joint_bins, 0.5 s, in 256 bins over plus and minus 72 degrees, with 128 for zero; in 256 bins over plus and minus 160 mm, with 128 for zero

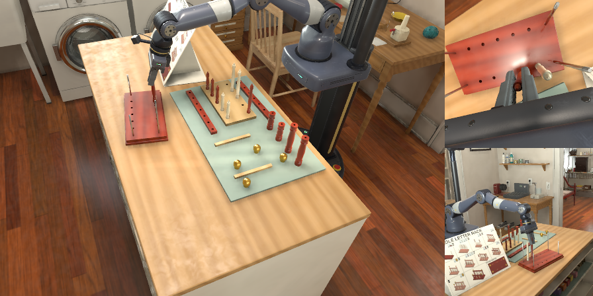R joints -3 72 22 -5 68 16, 799 18 139, 30 -7 -95, -20 -98 1, 12. Torso joints 575. Base. Camera 1029 1100 891, -31 -63 -71, -91 41 4

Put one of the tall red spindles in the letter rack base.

128 129 128 129 127 128 0 128 128 128 128
